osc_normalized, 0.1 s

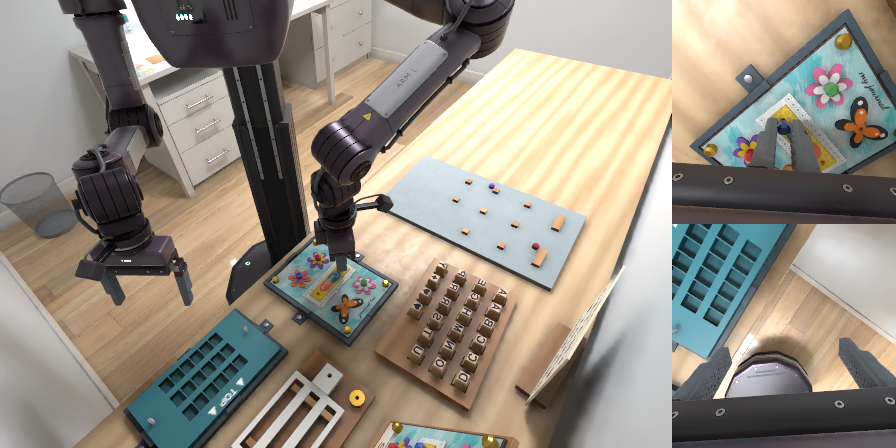R 519 -104 110, 17 -6 -98, -1 -100 6, 110. L 404 222 44, 0 0 -100, 99 11 0, 13. Base. Camera 876 243 646, -69 -4 -72, 0 100 -5

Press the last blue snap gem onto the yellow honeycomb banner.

[0.000, 0.000, 0.000, 0.000, 0.000, 0.000, -1.00, -0.002, -0.004, 0.001, 0.000, 0.000, 0.000, 1.00, 0.000, 0.000, 0.000]
